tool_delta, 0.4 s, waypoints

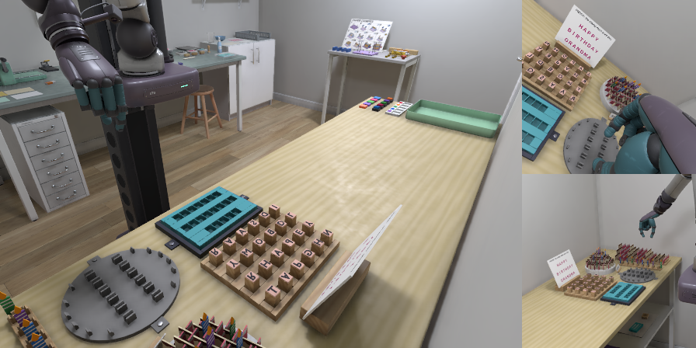R -270 215 546, 0 100 0, 76 0 -65, 17, tips 15 24 125, 16 69 125, 6 43 74, -10 40 66, -21 39 60. Camera 503, 1 51 86, 100 -2 0

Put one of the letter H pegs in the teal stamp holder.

R534599535500500499489t500505499i500494499m500501500r500500499l500500499
